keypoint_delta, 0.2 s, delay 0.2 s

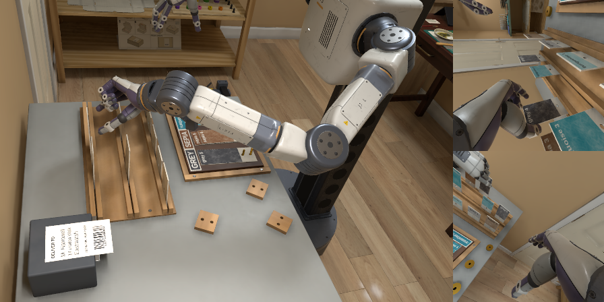R -47 539 1086, 0 100 0, -95 0 -30, 96, tips 15 -12 123, 21 106 124, 4 106 125, -13 107 122, -28 104 102. L -180 610 731, -74 64 -22, 28 0 -96, 42, tips 15 -7 125, 15 -86 125, 6 -43 74, -10 -40 66, -21 -39 60. Camera 731, 11 67 74, 99 -17 0

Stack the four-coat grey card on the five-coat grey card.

R500500500 L492507498498501503501501495t500499500i500500500m500500500r500500500l500500500
